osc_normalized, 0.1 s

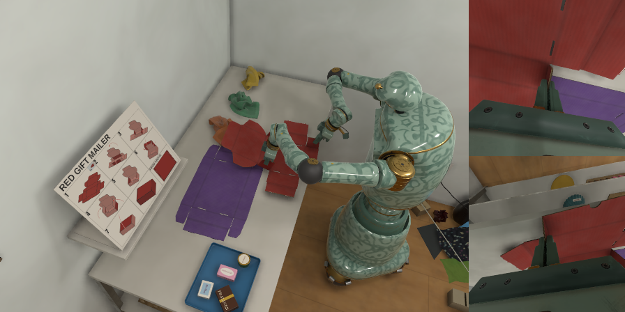R 400 -112 53, 41 1 -91, 0 100 1, 2. L 603 103 65, 20 -1 -98, -1 100 -1, 2. Base. Camera 430 1175 1296, 20 -64 -74, -96 -29 0

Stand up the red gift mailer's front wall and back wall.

[0.011, 0.001, 0.008, -0.010, 0.051, 0.009, 1.00, 0.000, 0.000, 0.000, 0.000, 0.000, 0.000, 1.00, 0.000, 0.000, 0.000]
